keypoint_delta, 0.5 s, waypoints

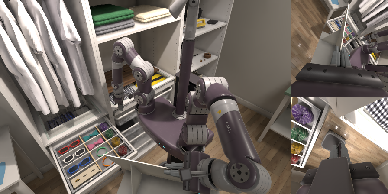R -208 835 914, -2 100 3, 14 -3 99, 14. L 58 498 261, -63 65 42, 18 -41 90, 7. Base. Camera 959, -2 63 78, 100 4 0

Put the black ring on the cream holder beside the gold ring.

R610488644491501511510500505 L501499500498503495500498507 B500500500
